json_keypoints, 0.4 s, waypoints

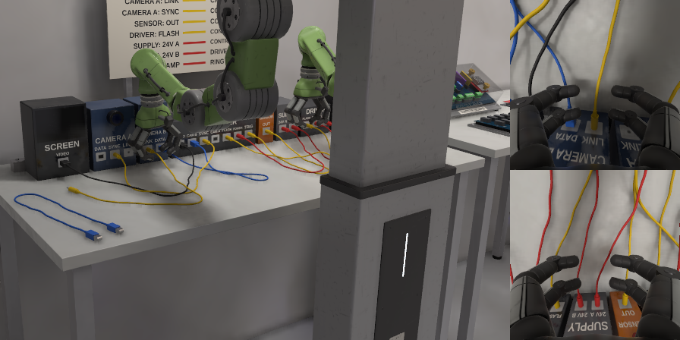R 503 -326 74, 0 1 -100, 6 100 1, 40, tips 19 -28 130, 18 28 131, -18 28 130, -18 -28 131. L 582 144 33, 5 -11 -99, 0 99 -11, 40, tips 19 28 131, 18 -28 130, -18 -27 130, -18 28 130. Base. Camera -958 972 551, 76 -57 -30, -60 -80 2
{"right": {"points": [503.3, -326.6, 193.8, 501.5, -355.9, 73.6, 505.0, -296.1, 74.0], "thumb": [18.7, -27.8, 130.5], "index": [18.4, 28.1, 130.6], "middle": [-18.4, 27.8, 130.4], "ring": [-18.4, -28.2, 130.7]}, "left": {"points": [575.8, 156.6, 152.2, 582.1, 173.9, 29.8, 582.3, 113.9, 36.3], "thumb": [18.9, 28.4, 131.0], "index": [18.4, -28.0, 130.5], "middle": [-18.4, -27.3, 130.2], "ring": [-18.4, 28.1, 130.4]}, "base": [0.0, 0.0, 0.000]}

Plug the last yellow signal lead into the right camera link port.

{"right": {"points": [503.3, -326.6, 193.7, 501.6, -355.8, 73.6, 505.0, -296.1, 73.9], "index": [18.4, 28.0, 130.7], "middle": [-18.4, 27.8, 130.5], "ring": [-18.4, -28.0, 130.7]}, "left": {"points": [573.2, 156.7, 153.9, 579.6, 174.4, 31.5, 579.8, 113.6, 38.0], "thumb": [18.9, 28.3, 131.1], "index": [18.4, -28.6, 130.5], "middle": [-18.4, -28.4, 131.1], "ring": [-18.4, 28.7, 130.7]}, "base": [0.1, 0.0, 0.000]}
